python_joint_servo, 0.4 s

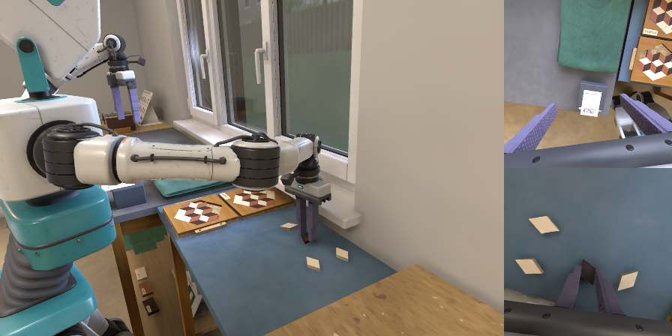R joints 82 46 -92 69 -93 81 -150, 557 -352 18, 0 0 -100, 11 99 0, 28. L joints 126 63 -96 99 -68 113 -140, 399 347 316, 0 0 -100, 0 -100 0, 128. Torso joints 334. Base. Camera -97 -848 505, 64 69 -33, 72 -69 -6
right.servo_j([1.428, 0.808, -1.600, 1.211, -1.618, 1.409, -2.624])
right.gripper.move(0.028)
left.servo_j([2.206, 1.100, -1.674, 1.736, -1.193, 1.975, -2.443])
left.gripper.move(0.128)
torso.move(0.334)
base.move(0.000, 0.000, 0.000)

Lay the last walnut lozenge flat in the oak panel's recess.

right.servo_j([1.477, 0.796, -1.583, 1.287, -1.611, 1.476, -2.409])
right.gripper.move(0.000)
left.servo_j([2.206, 1.101, -1.674, 1.736, -1.193, 1.975, -2.444])
